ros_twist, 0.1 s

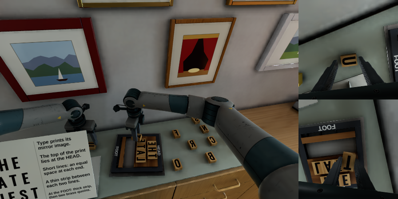R 649 -49 85, -1 -1 -100, 90 -44 0, 35. L 678 208 59, 7 -1 -100, -22 -98 0, 62. Base. Camera 167 -17 718, 77 -16 -62, -20 -98 0

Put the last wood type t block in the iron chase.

right_twist: {linear: {x: 0.027, y: 0.053, z: -0.048}, angular: {x: 0.02, y: -0.02, z: 0.41}}
right_gripper: {position: 0.027}
left_twist: {linear: {x: 0.001, y: 0.004, z: -0.001}, angular: {x: 0.00, y: 0.00, z: 0.00}}
left_gripper: {position: 0.062}
cmd_vel: {linear: {x: 0.000, y: 0.000}, angular: {z: 0.00}}
